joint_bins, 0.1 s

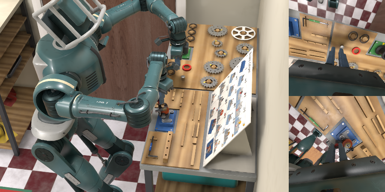R joints 95 13 -91 103 -85 89 -150, 376 21 93, 0 0 -100, 86 -51 0, 13. L joints 92 55 -84 111 -86 96 -124, 426 233 112, -1 0 -100, 1 100 0, 13. Torso joints 362. Base. Camera 630 -1411 1428, -16 73 -67, 98 17 -5

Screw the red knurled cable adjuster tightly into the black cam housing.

127 128 127 128 127 127 128 16 128 128 128 128 128 128 128 30 128 128 128 128
